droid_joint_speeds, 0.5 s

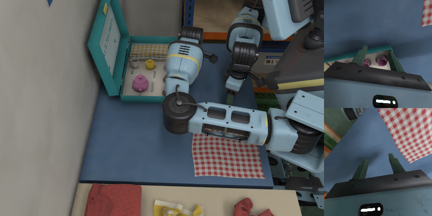R joints 127 -2 -83 109 -87 96 106, 339 87 80, 0 1 -100, -8 100 1, 59. L joints 125 27 -82 99 91 -99 -103, 520 100 79, -1 1 -100, -9 100 1, 60. Torso joints 257. Base. Camera 109 910 948, 36 -55 -75, -84 -55 0

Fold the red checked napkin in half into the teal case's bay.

[0.00, 0.00, 0.00, 0.00, 0.00, 0.00, 0.00, 0.46, 0.00, 0.00, 0.00, -0.01, 0.00, 0.00, 0.00, 0.46, 0.000, -0.087, -0.012, 0.566]
